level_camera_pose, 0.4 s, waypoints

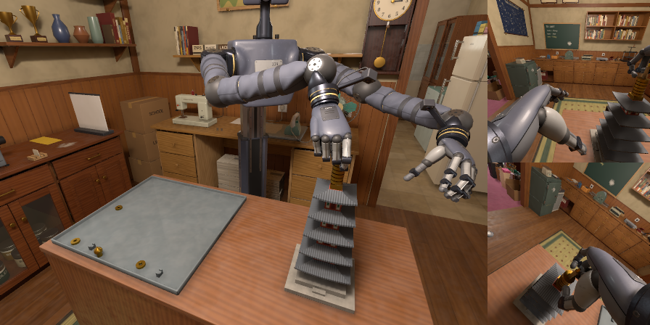R 208 237 480, 17 98 -3, -13 -1 -99, 23, tips 16 20 107, 17 73 107, 6 44 68, -10 41 60, -22 40 54. L 420 286 490, -67 71 -21, -1 28 96, 96, tips 15 12 123, 21 -106 124, 4 -106 125, -13 -107 122, -28 -104 102. Base. Camera 580, -1 42 91, 100 1 0
R552559370517598497487499401023t500500500i500500500m500500500r500500500l500500500 L605572372433571479499528596096t500500500i500500500m500500500r500500500l500500500 B500500500

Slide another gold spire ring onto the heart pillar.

R549556369517598497487499401023m500499506r500500505l500499504
